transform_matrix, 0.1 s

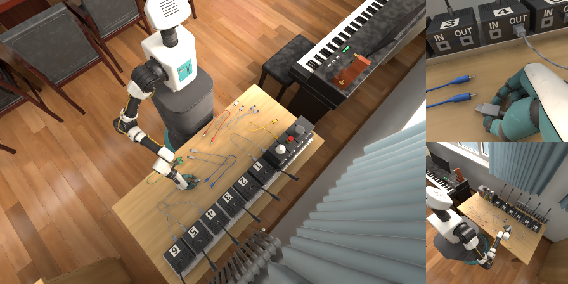R 445 -312 14, 33 63 -71, 89 -46 0, 9, tips 16 29 125, 15 63 126, 7 44 74, -10 40 66, -21 39 59. Base. Camera 660 -373 1199, -25 24 -94, 70 72 0
matrix: 0.320 0.890 0.326 0.445 0.629 -0.457 0.629 -0.312 0.708 0.004 -0.706 0.014; gripper: 0.009; thumb: 0.016 0.029 0.125; index: 0.015 0.063 0.126; middle: 0.007 0.044 0.074; ring: -0.010 0.040 0.066; little: -0.021 0.039 0.059
base: 0.000 0.000 0.000

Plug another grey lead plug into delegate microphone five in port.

matrix: 0.321 0.889 0.326 0.445 0.630 -0.457 0.628 -0.313 0.707 0.004 -0.707 0.013; gripper: 0.000; thumb: 0.015 0.034 0.125; index: 0.016 0.056 0.126; middle: 0.007 0.043 0.074
